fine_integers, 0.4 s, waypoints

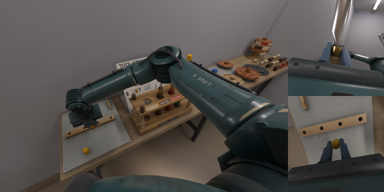R 503 47 58, 27 2 -96, 6 -100 -1, 21. L 335 342 505, 46 -83 32, -87 -48 1, 26. Base. Head -25 42. Camera 105 -35 525, 67 -31 -67, -42 -91 0
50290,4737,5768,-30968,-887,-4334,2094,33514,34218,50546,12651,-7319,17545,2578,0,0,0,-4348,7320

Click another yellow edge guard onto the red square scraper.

48457,-3617,19902,-30986,-891,-4276,0,33541,34160,50712,12641,-7309,17551,6,0,-10,0,-4344,7321
